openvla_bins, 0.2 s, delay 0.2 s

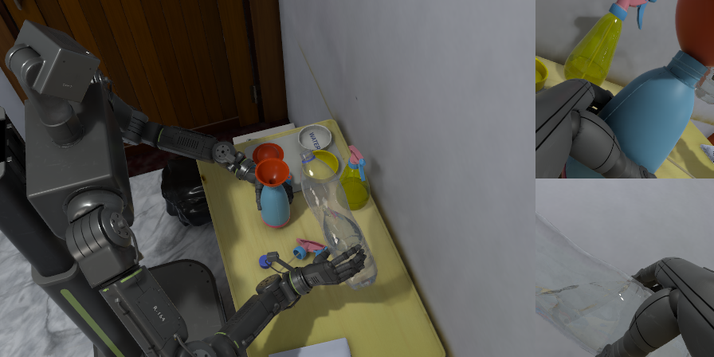R 178 154 1311, 72 -62 32, 45 6 -89, 75, tips 11 -5 104, 16 84 106, 2 82 106, -11 83 103, -23 88 86. L 20 64 1555, 26 90 -35, -97 25 -8, 70, tips 12 3 105, 17 -80 106, 3 -79 106, -11 -80 103, -23 -77 91. Base. Camera 2083, -8 -58 -81

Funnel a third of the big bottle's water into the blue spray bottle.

130 136 131 145 116 134 190 128 128 128 128 128 128 128 128 128 128 128 128 128 128 128 128 128 128 128 128 128 174 128 128 128 128 128 128 128 128 128 128 128 128 129 130 128 128 128 128
